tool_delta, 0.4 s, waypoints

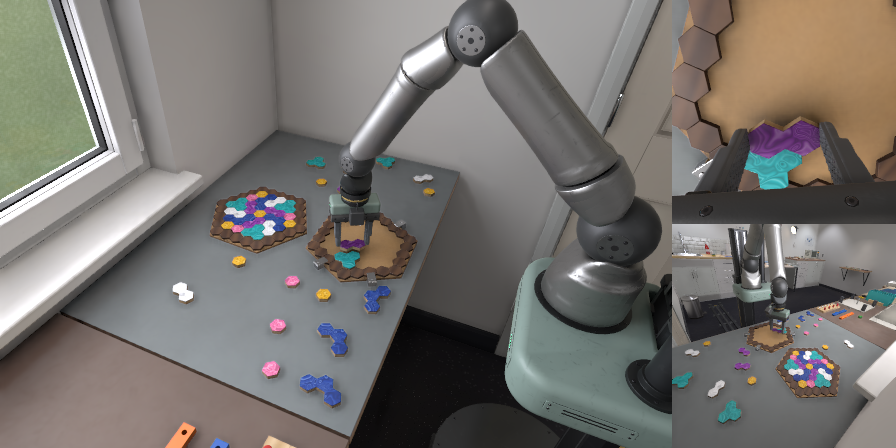R 58 707 840, 0 100 -1, 99 0 12, 59. Base. Camera 748, 2 62 79, 100 -3 0

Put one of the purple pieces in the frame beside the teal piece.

R502500506500500499492 B500500500
